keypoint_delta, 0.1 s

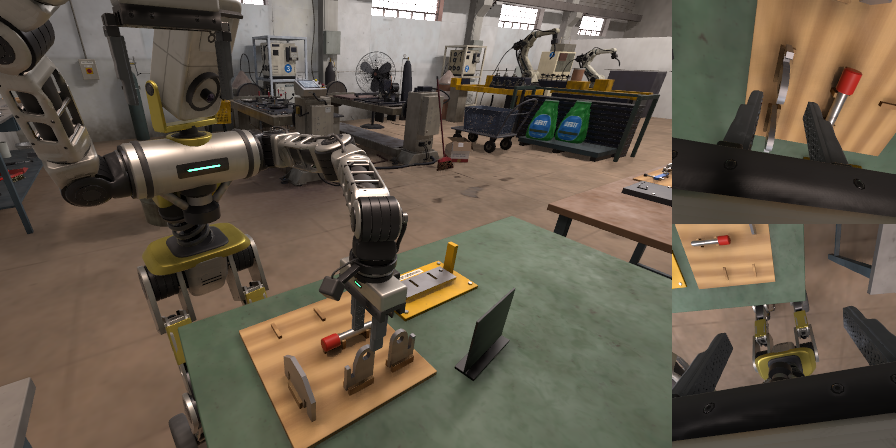R -202 44 478, 0 100 0, -78 0 -63, 110. L 57 407 423, -1 100 0, -52 0 86, 41. Base. Camera 534, 1 44 90, 100 -2 0

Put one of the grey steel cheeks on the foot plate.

R500500500 L496502498500500498500500498 B500500500
